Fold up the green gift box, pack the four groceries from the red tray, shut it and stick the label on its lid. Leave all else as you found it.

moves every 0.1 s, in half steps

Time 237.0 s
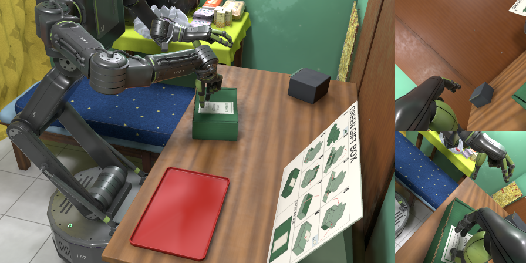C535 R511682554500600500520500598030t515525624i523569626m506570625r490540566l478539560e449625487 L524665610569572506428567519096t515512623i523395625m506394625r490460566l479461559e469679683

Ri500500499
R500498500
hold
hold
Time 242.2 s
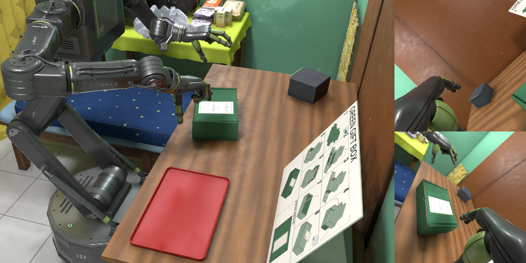C535 R502665512527596509564475573096t515488623i524606624m506606626r490540566l478539560e404619469 L523665610569572506428567519096t515512623i523395625m506394625r490460566l479461559e469679682

hold
hold
hold
hold
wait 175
done
